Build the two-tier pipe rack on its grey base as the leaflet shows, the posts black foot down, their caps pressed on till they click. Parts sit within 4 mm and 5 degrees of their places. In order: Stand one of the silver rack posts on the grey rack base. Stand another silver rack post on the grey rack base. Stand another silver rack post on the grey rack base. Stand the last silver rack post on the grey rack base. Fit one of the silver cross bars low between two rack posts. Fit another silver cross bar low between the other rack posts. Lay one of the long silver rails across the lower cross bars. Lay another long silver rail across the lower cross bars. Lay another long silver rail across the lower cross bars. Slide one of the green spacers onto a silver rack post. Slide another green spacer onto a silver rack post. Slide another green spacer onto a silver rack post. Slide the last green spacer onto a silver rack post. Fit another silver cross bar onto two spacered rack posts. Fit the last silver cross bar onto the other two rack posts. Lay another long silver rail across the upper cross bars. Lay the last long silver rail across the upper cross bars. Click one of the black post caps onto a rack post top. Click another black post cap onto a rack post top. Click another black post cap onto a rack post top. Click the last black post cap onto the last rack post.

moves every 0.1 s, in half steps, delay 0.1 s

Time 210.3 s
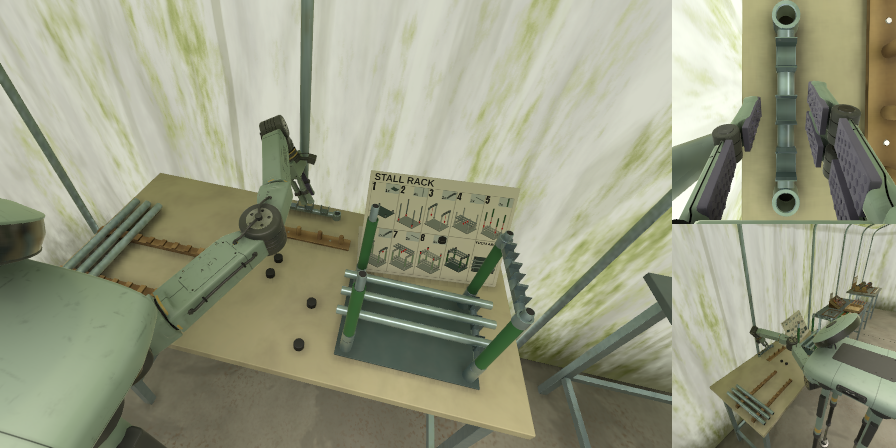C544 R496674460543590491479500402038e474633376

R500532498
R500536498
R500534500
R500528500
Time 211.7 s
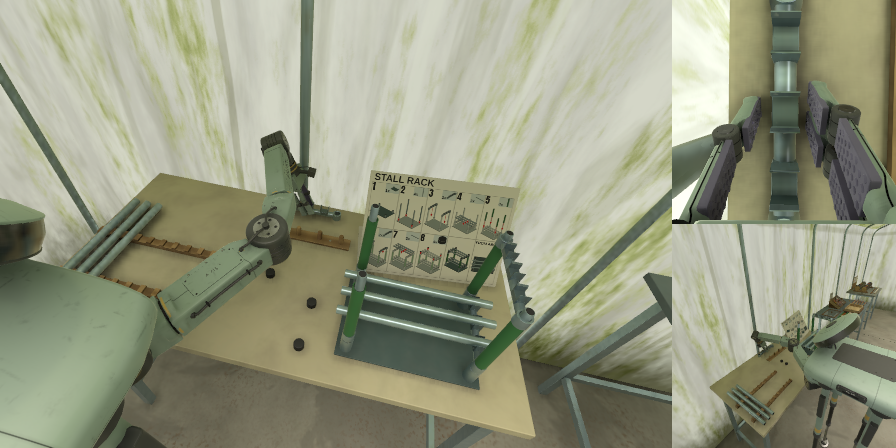C544 R496685459543590492480501402038e477638375

hold
R500500500500500500462
hold
hold
hold
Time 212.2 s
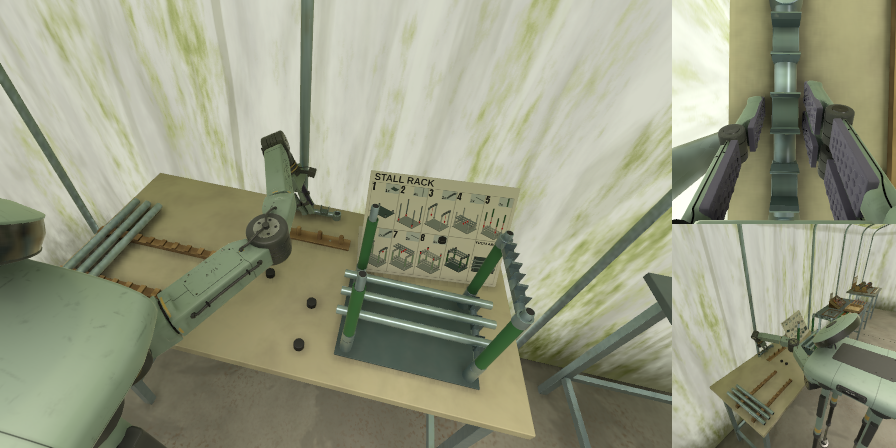C544 R496685459543590492480501402027e477638375

hold
hold
hold
hold
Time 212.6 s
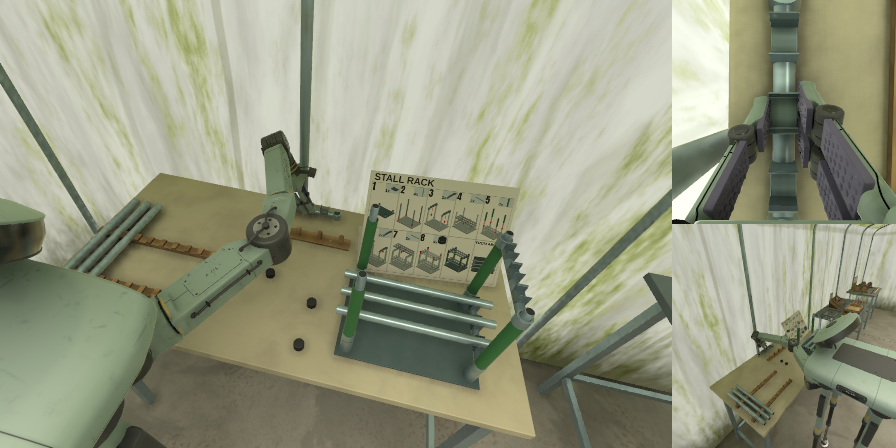C544 R496685459543590492480501402021e477638375

hold
hold
R500484500
R498464500
R498438498500498500500
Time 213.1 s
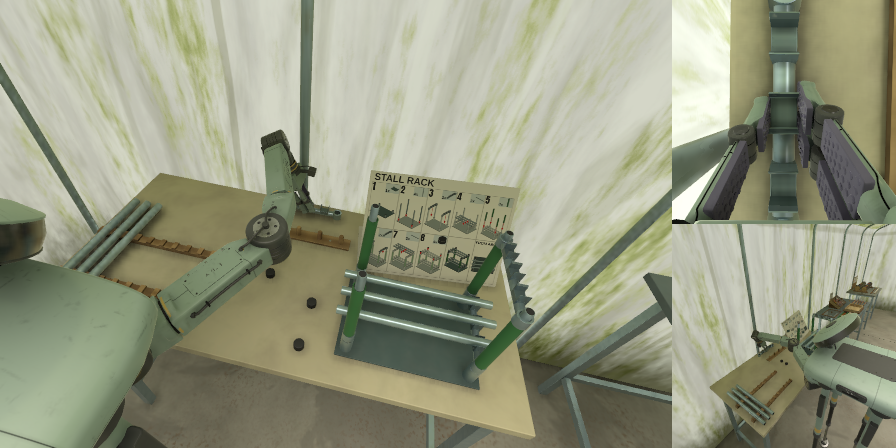C544 R496683459543590492480500402020e477638375

R496418496500492500500
R489408493500478496500
R483404488499468494500
R481408486499464494500
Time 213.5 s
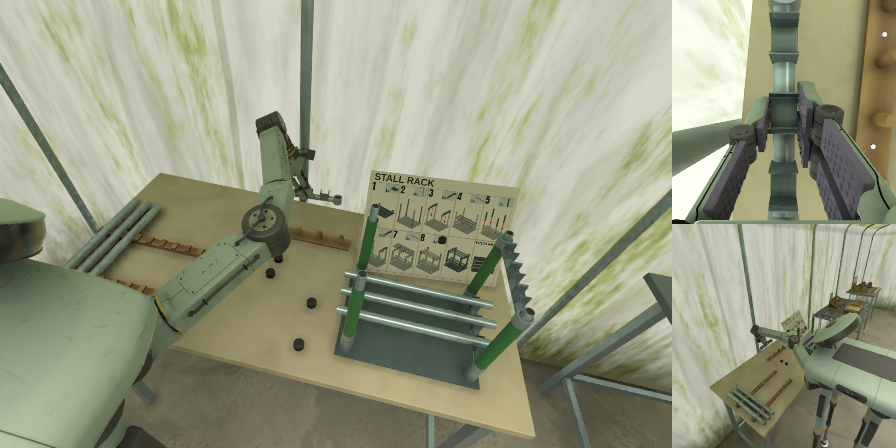C544 R495666458545589497491501400020e477629373

R479410486502462496500
R479416486502460496500
R479416486500460496500
R477420488500462496500
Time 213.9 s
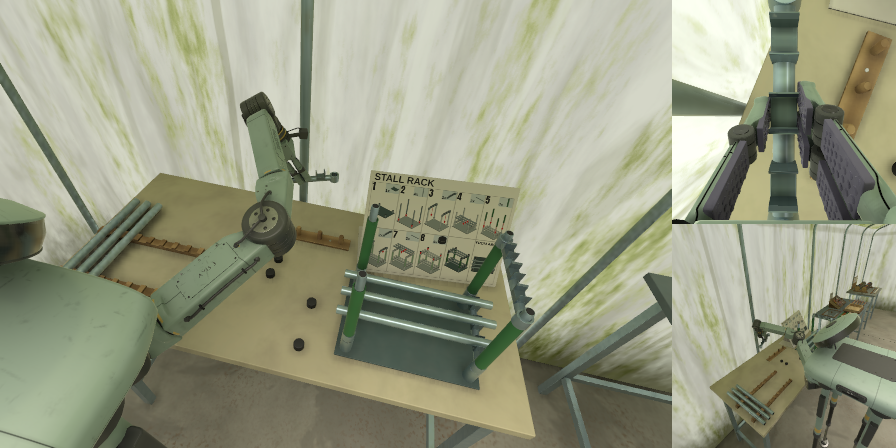C544 R490648455547587511520501402020e480619365

R475424490502462496500
R475426490502462496500
R475428488502462498500
R473430489502460500500e506482477
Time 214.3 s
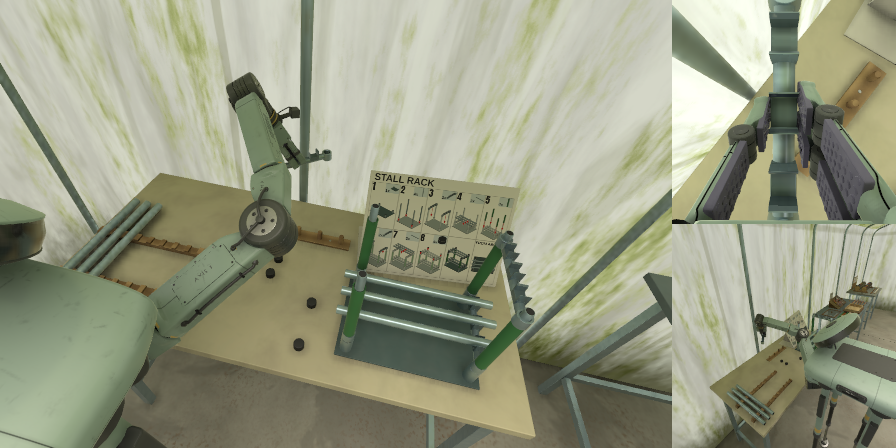C544 R485632453545586525547501412020e481612358

R471432489500460500500
R469438489500462500500
R467440491502462500500
R465440491502462500500
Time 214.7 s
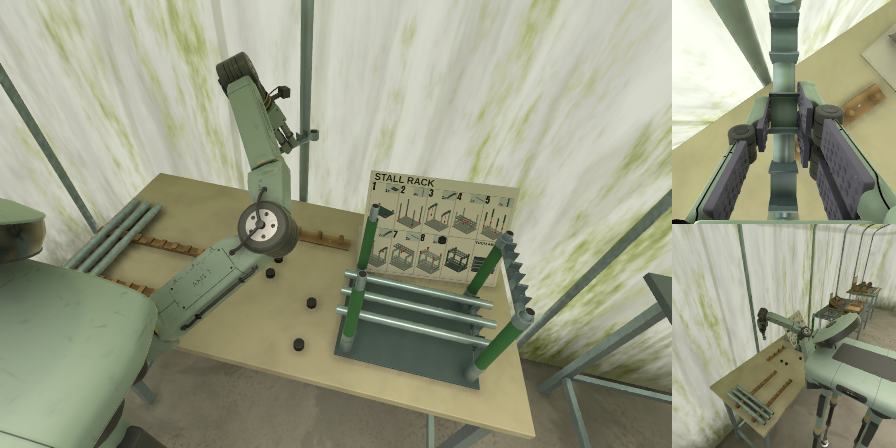C544 R478618451535586537571502429020e482608353

R465444491502462502500
R461448490500462504500
R459452490500462504500
R455458492500462504500
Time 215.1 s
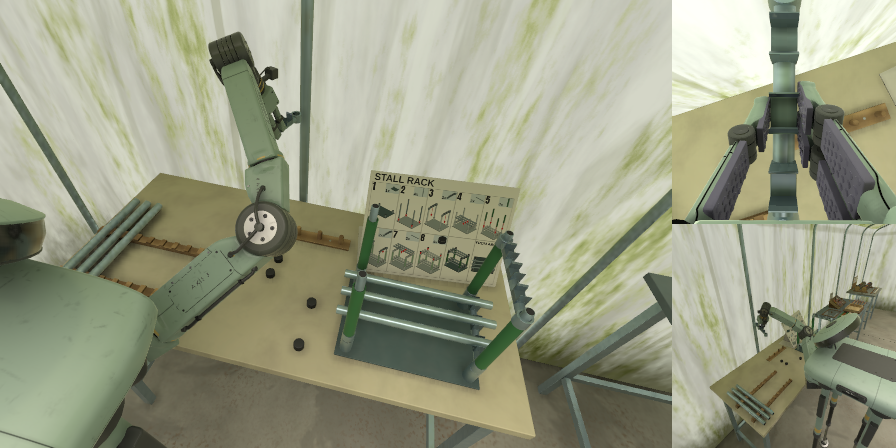C544 R471606449522586546588504452020e482606351

R453464493500462504500
R451470493498462504500
R451476493498462502500
R449486493498462502500
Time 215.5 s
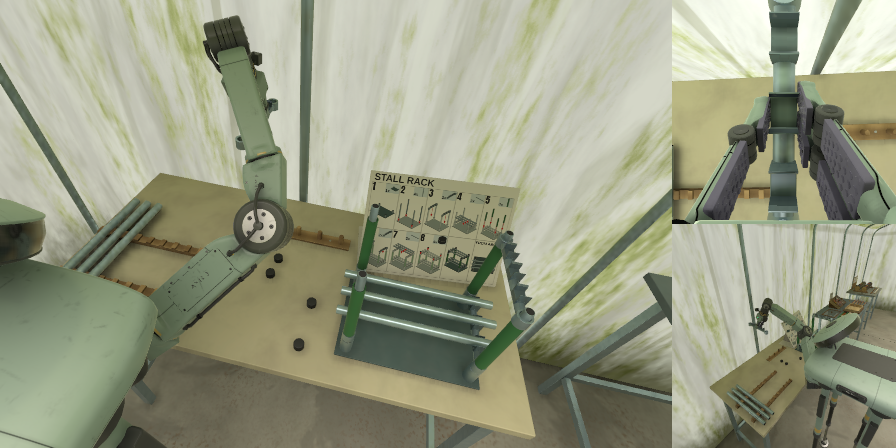C544 R460599447505587550598506479020e481605352

R455494492496464502500
R467500493496472500500
R478502496498482500500
R490502497500492500500
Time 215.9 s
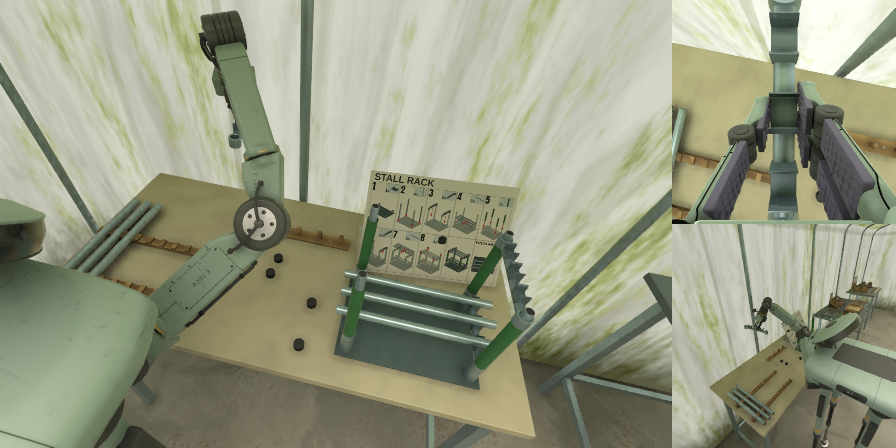C544 R452598446493588548600506502020e479606355

hold
hold
R500498500500500500500
B500500499
B497499493
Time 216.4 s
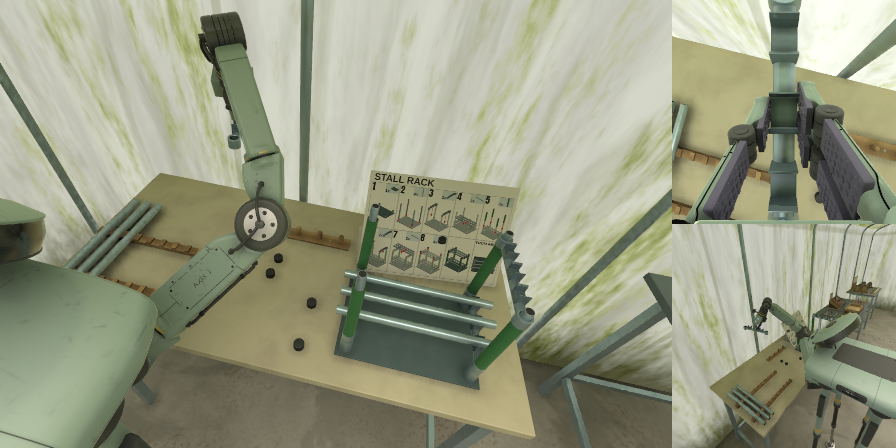C544 R451598446492588547600507504020e480606355

B492498481
B487498467
B482498453
B477497443
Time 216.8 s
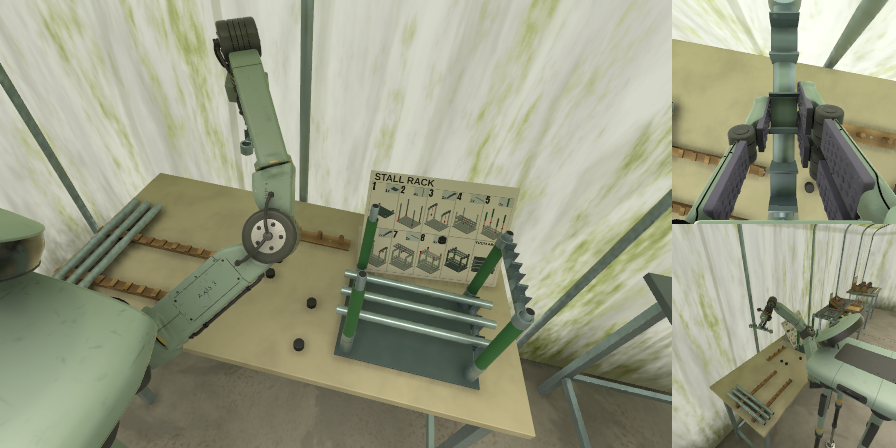C544 R464598438496588548600506497020e485606348

B474496436
B472496429
B472497428
B471497427
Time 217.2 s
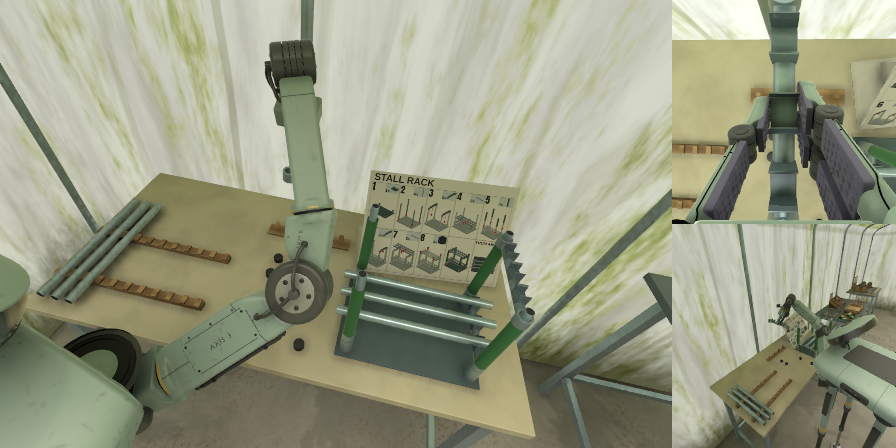C544 R498598411505588548597507478020e499606321

B473497433
B475497438
B480497448
B484498459
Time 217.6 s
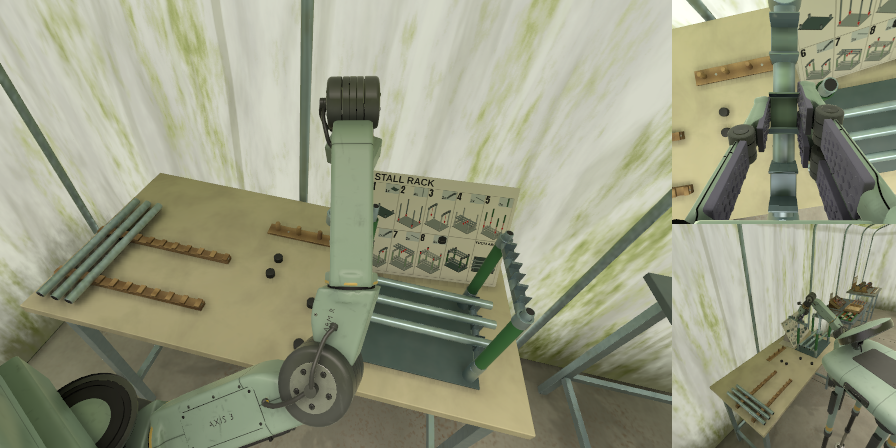C544 R524598378514588546591507459020e509606288

B489499471
B495499487
hold
hold
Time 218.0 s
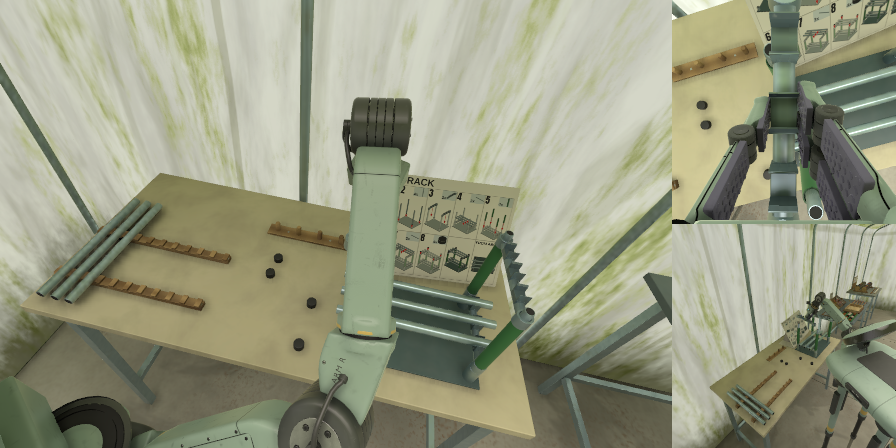C544 R532598366517588545588507453020e511606273

hold
hold
hold
hold
R497500500499496498500
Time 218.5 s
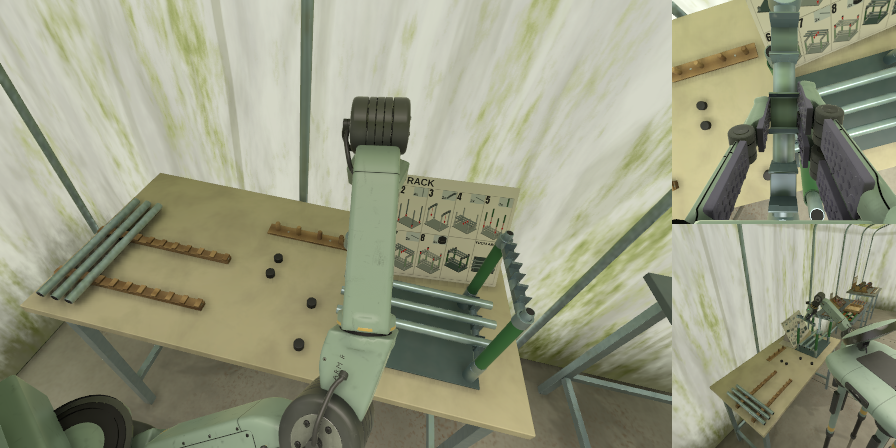C544 R532598366517588545588507453020e511606274

R494502502499490498500
R486508505498482497500
R479514508495476496500
R476522508492474496500
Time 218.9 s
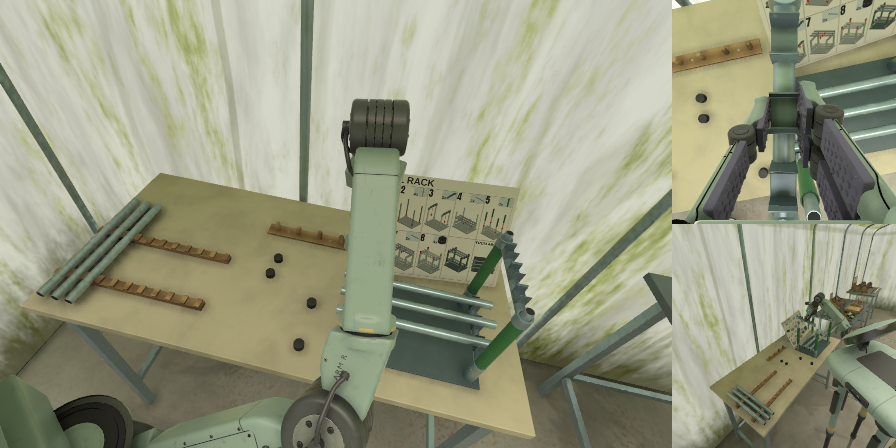C544 R530600367515588545592504462020e511607274

R479526505492474496500
R485524503495480496500
R491516501498486497500
hold
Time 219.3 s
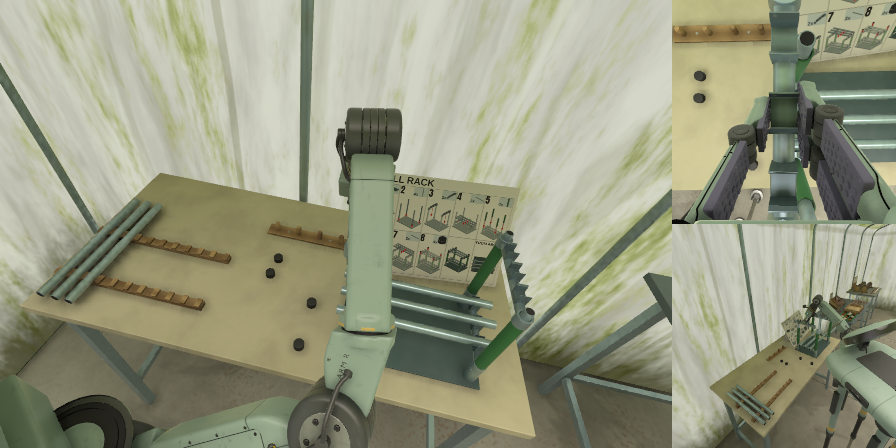C544 R526605368510590543597500478020e513610275

R500500500
hold
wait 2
R506500491498500501500
R511502482
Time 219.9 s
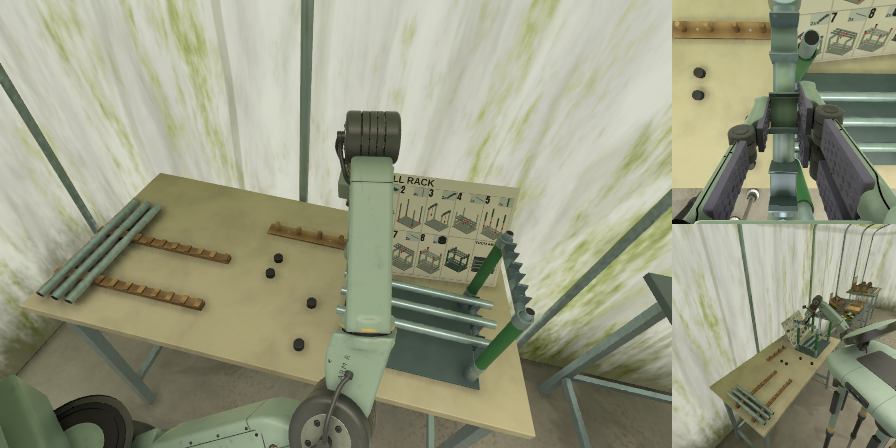C544 R526606368510590543598499479020e513611275

R517504475
R517504473
R517504473
R515504477498500501500
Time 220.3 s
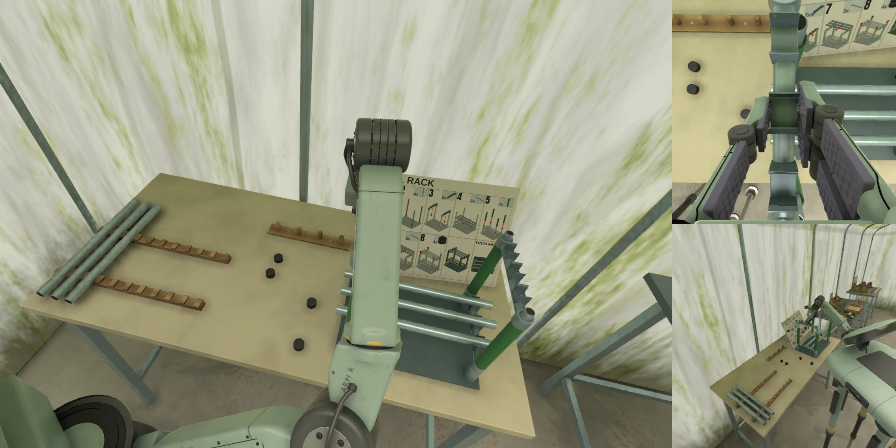C544 R529607364509590542598500479020e514612271

R509508486
R504514495
R500516500
R500512500
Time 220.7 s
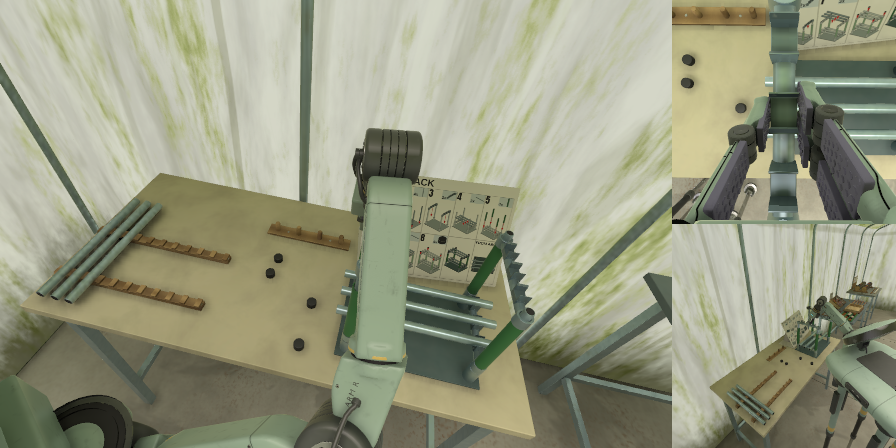C544 R532609360509591542598500479020e515614269

R499508498
R499506498
hold
hold
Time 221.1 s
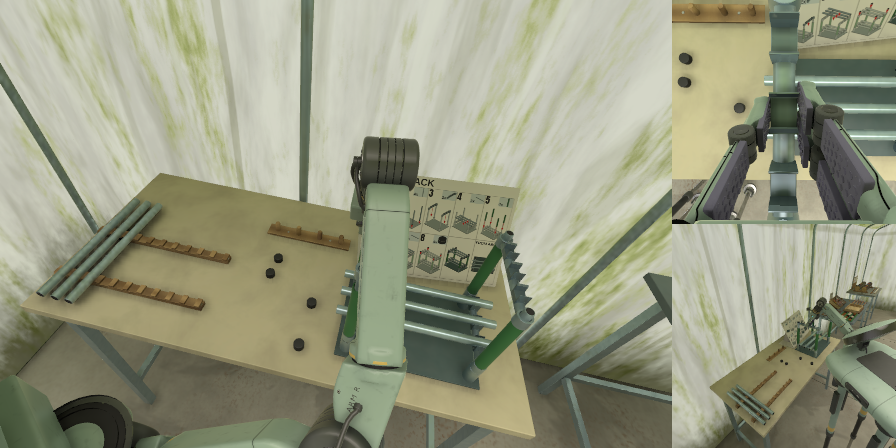C544 R531611360509591542598500479020e516615268

hold
R500504500
R500508500
R502514499
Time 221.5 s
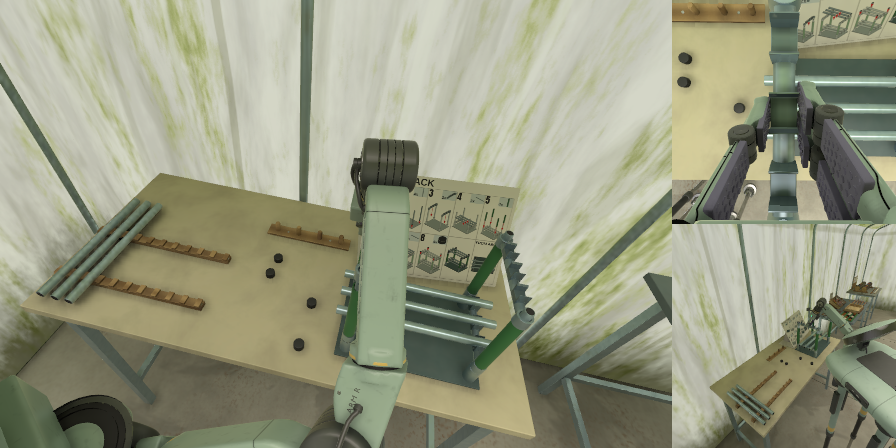C544 R532612360509591542598500479020e516616268

R499516498
R499518498
R499518498
R500518500
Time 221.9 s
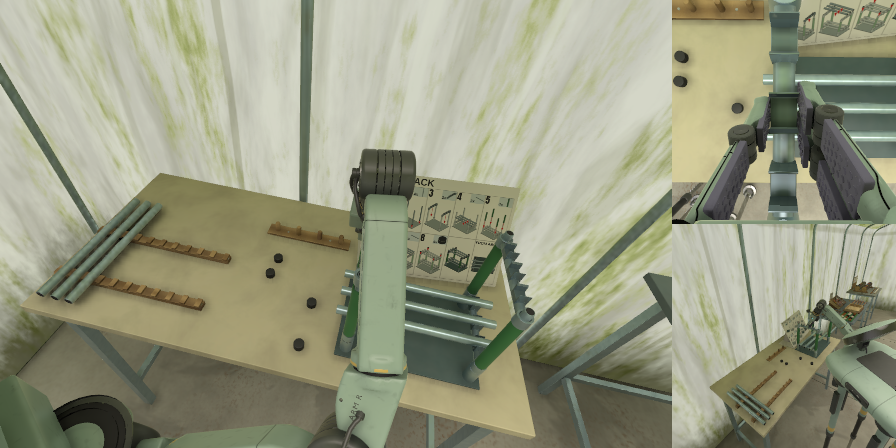C544 R532616360509591542598500479020e517618266

R500518500
R500514500
R500512500
R502508499
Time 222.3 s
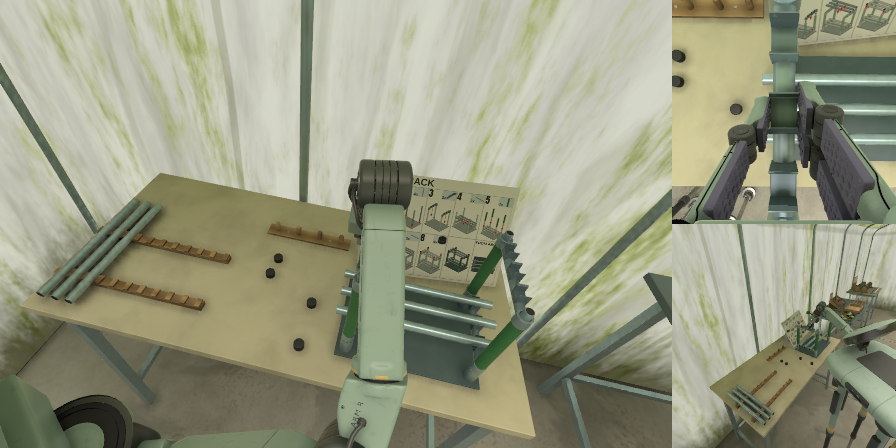C544 R532619360509590542598500479020e518621265

hold
hold
hold
R501508502498500501512
hold
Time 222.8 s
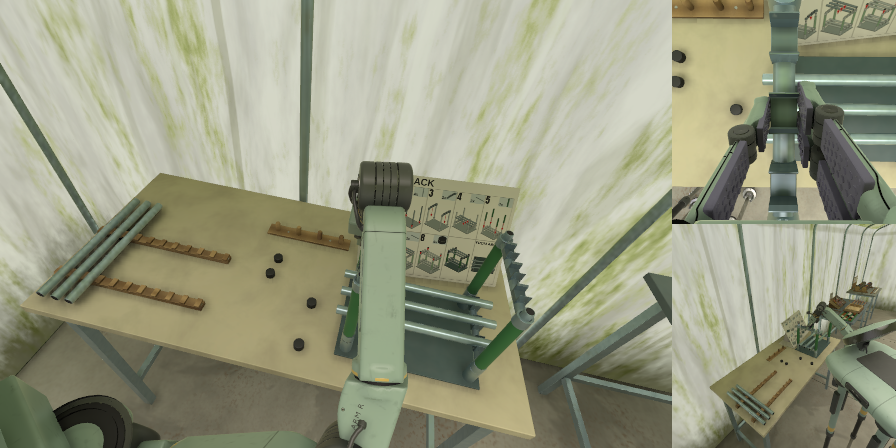C544 R532619360509590543598500479021e518621265

hold
hold
hold
hold
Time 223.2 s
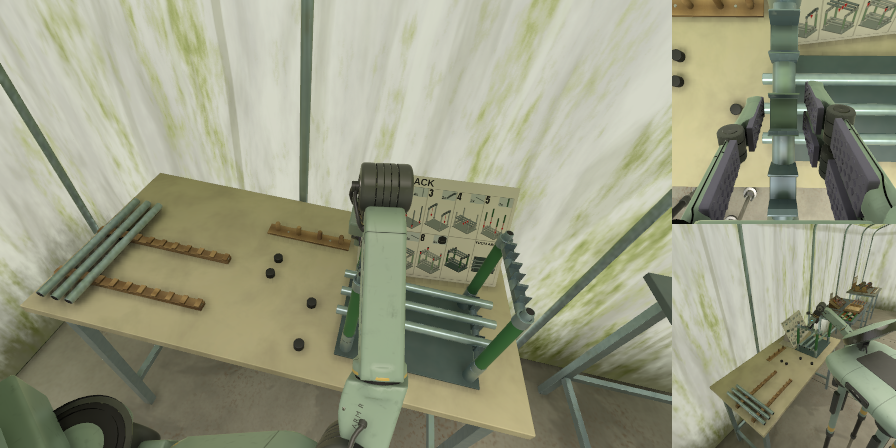C544 R532620361508590542598501479033e518621265

R499492498
R499476498
R499454498500500500497
R497434500e485464523
R476428505502500499500
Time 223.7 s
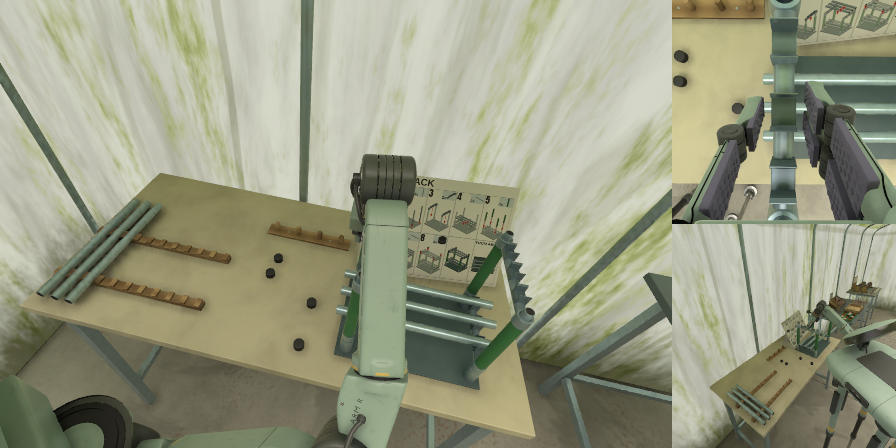C544 R532616360508590542598501479032e517618266

R442440512500502497500
R415460520
R398484523
R396506524498498501500
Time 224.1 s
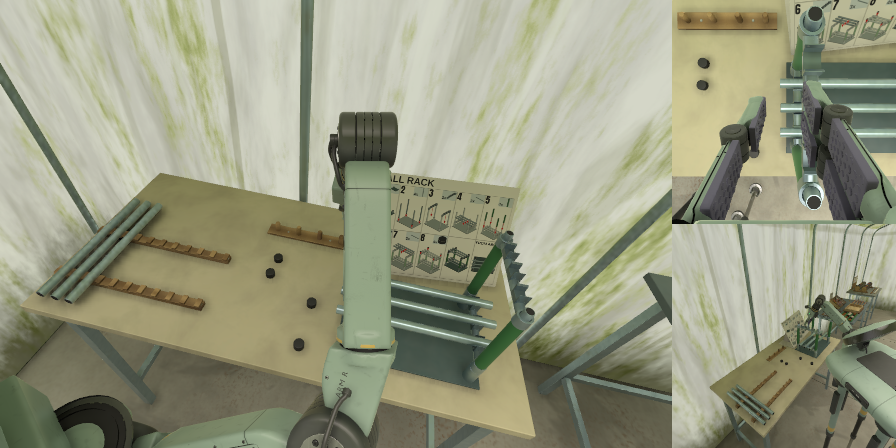C544 R521603362509590542598500479030e513609271

R396516524496496505500
R397524521498496507500
R398530520498496507500e500502527
R397532521498496507500e499502533
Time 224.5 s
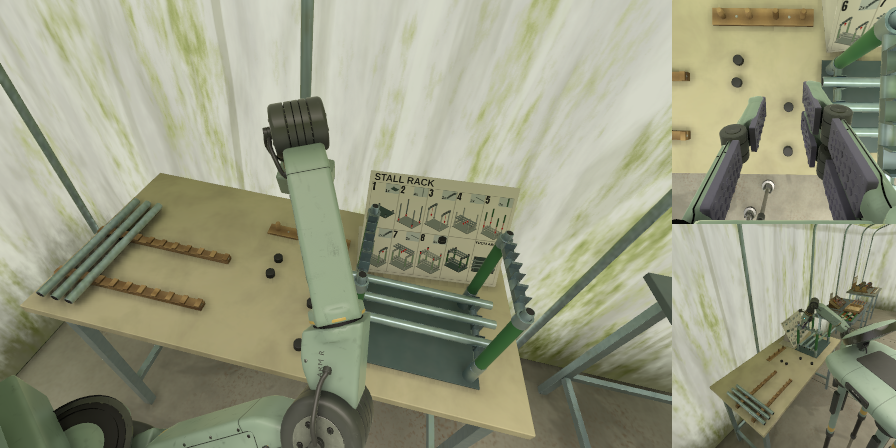C544 R499605367507591541598501480030e511607275

R399534522496496505500
R397538518495494506500
R400538519495496506500
R398540520496496505500
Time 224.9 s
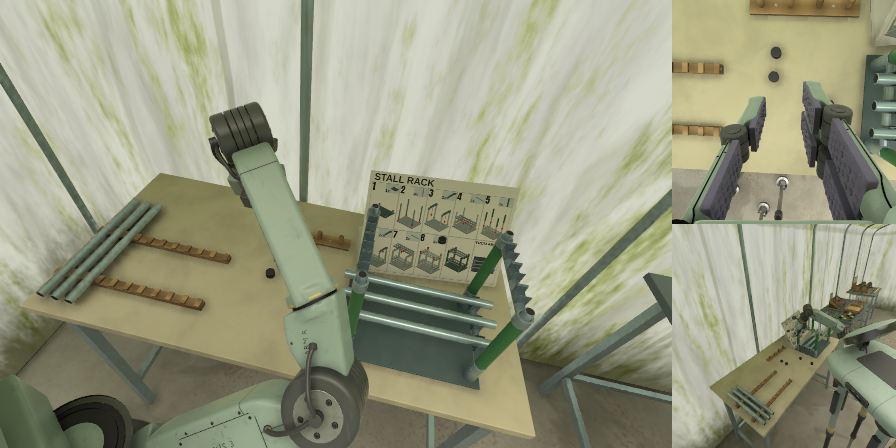C544 R477613372503592538598504483030e510606282

R400540519496496505500
R401540518495496506500e489510563
R403540516495496506500e488522575
R401542518495496506500e480512571
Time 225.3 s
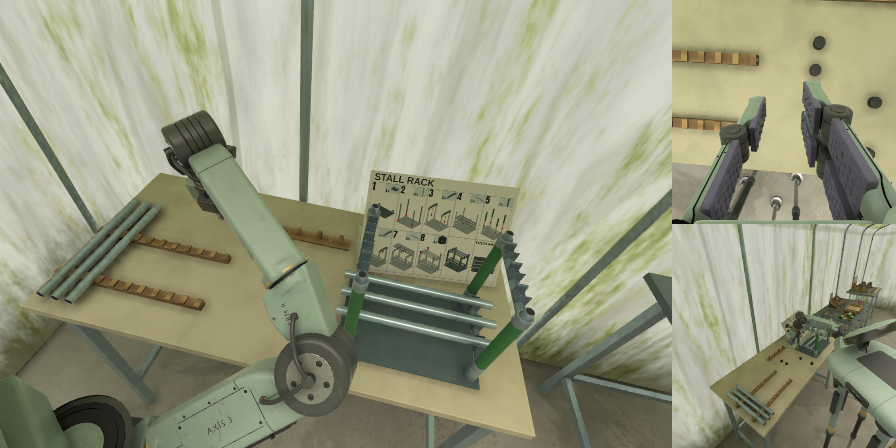C544 R455621375499594535599507485030e507605292

R400542516494496505500e475514575
R402542515494498505500e470520581
R403544516494498505500e464512573
R401546518492498503500e456504569
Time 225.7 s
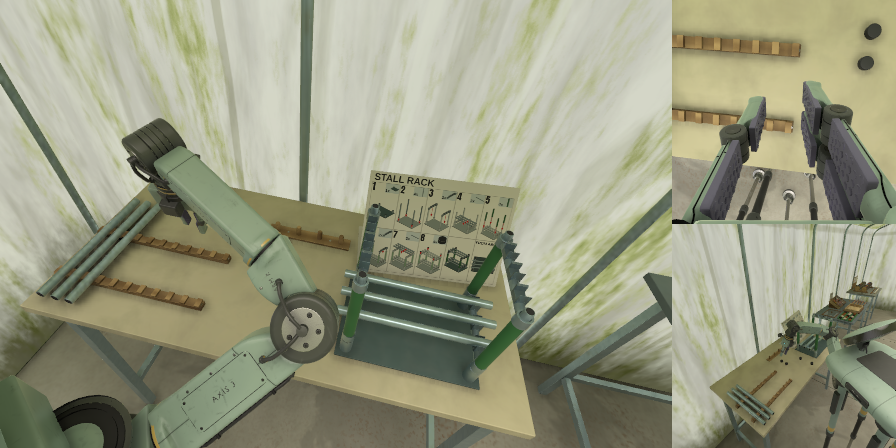C544 R434631379495595531599510487030e502609309

R403544516494498502500e453522581
R403546516492498503500e447524581
R403548516492500503500e442514570
R402548515491500501500
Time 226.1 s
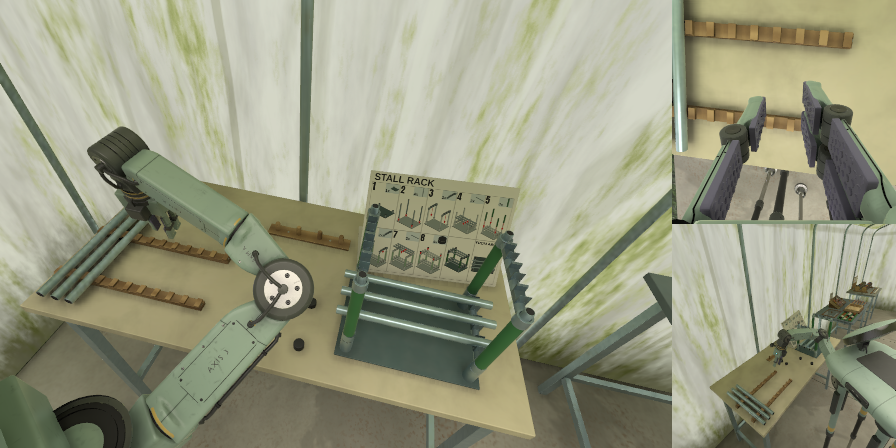C544 R413640382493597525599511488030e491612326

R405548515491500501500
R409548517490502500500
R406552517489502498500
R409552517489502498500
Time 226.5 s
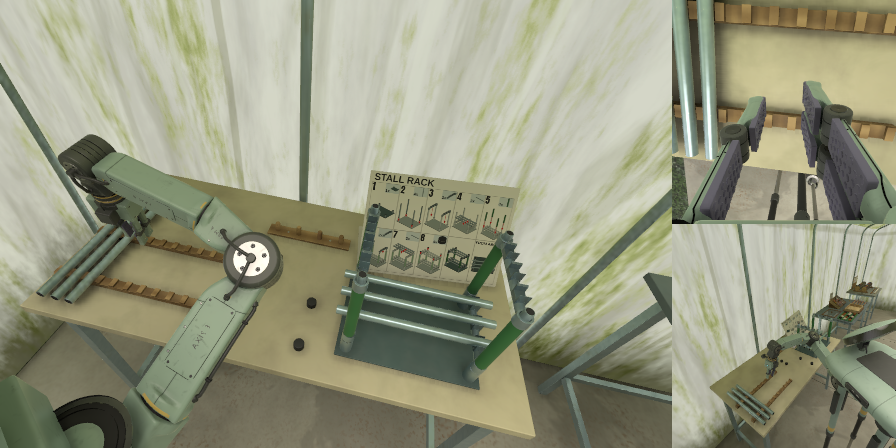C544 R392651386493598517599509486030e476613339

R408556520487504499500
R411558520486504498500
R417560521485506493500
R431552518488506494500
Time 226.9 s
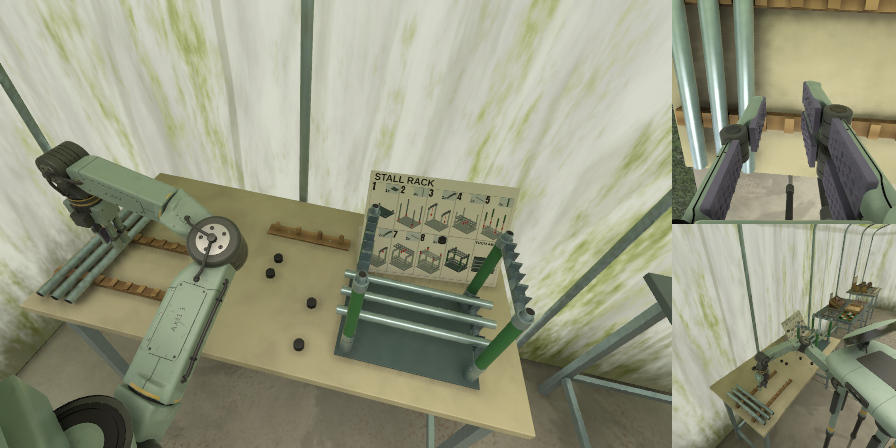C544 R372663390495600507598506483030e456617349

R453538514492504496500
R475520510496502498500
R491508504
R498500501500500500500
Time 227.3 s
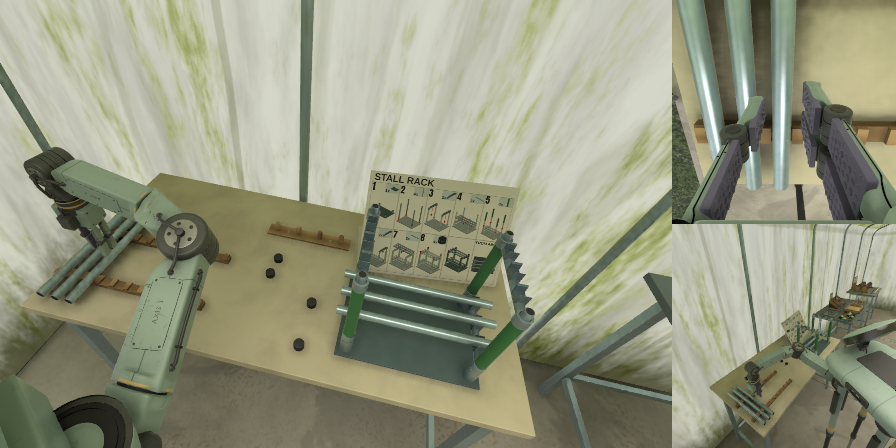C544 R361672393500600500598500480030e442621354

hold
hold
R503512500
R504526502500502500500
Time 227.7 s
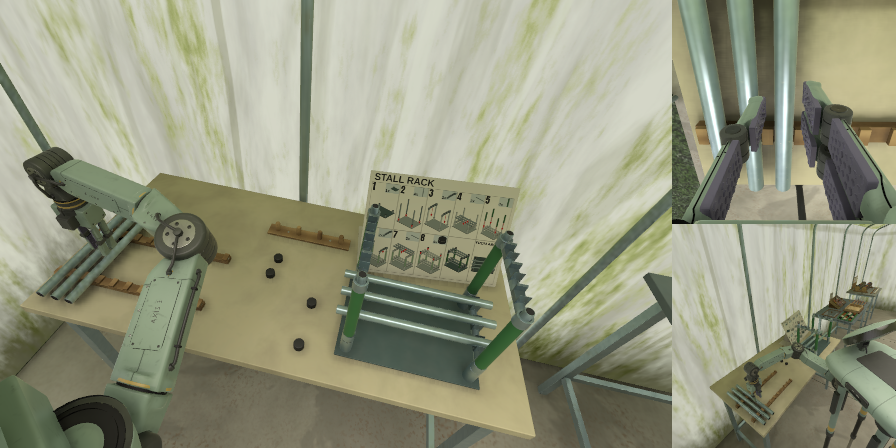C544 R361672393500600500598500480030e442621354

R504536502
R501538502
R500538500e509526506
R500536500
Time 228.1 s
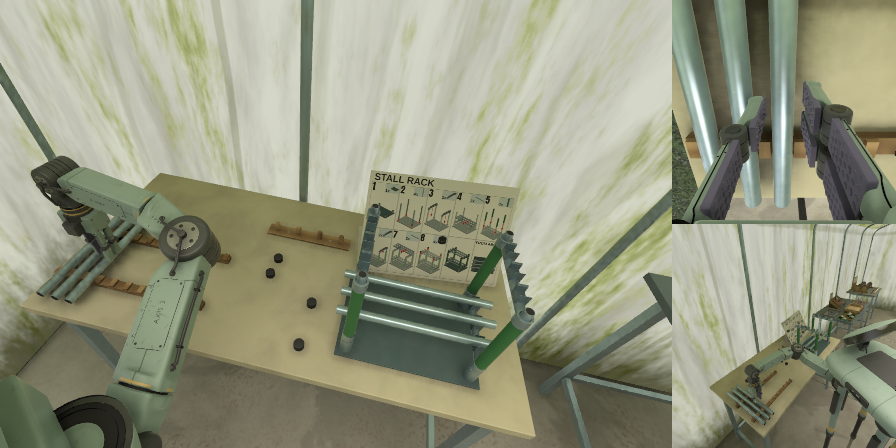C544 R361678393500600500598500479030e443624355

R500530500
R500524500
R500514500
hold
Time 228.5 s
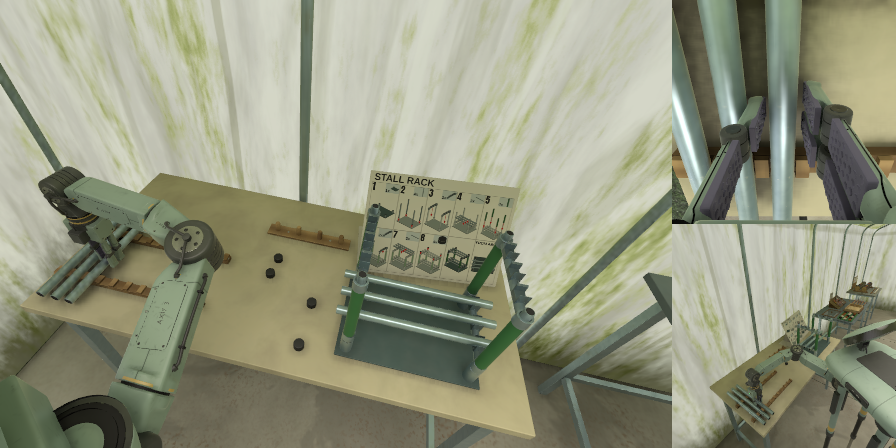C544 R361685393500600500598500479030e443628356

hold
R498500501500500500491
R496500501500500500470
hold
hold
